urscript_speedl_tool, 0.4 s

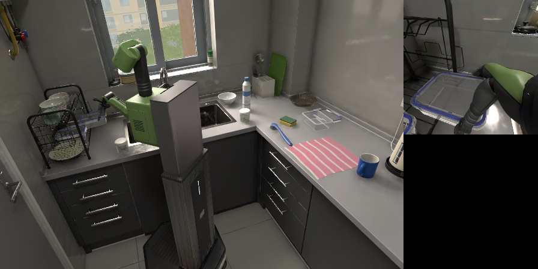R -798 769 1675, -51 86 -8, -27 -7 96, 96, tips 16 -23 117, 21 114 119, 5 111 122, -13 110 119. Base. Camera 1710, -4 51 86, 100 8 0

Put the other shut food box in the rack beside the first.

speedl(in_tool([0.074, 0.001, 0.082, 0.07, 0.12, -0.01]), a=5)
rq_move(0)
set_thumb([-0.004, -0.001, 0.000])
set_index([0.000, 0.000, 0.000])
set_middle([0.000, 0.000, 0.000])
set_ring([0.000, 0.000, 0.000])
set_base([0.000, 0.000, 0.000])
